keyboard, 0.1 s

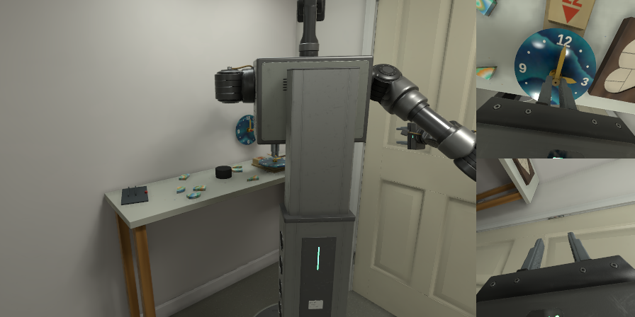R 708 270 1315, -17 17 97, -4 -99 17, 48. L 192 418 1593, 0 100 0, 81 0 59, 15. Base. Camera 504, -1 26 96, 100 2 0

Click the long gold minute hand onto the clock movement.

L> f3 x14
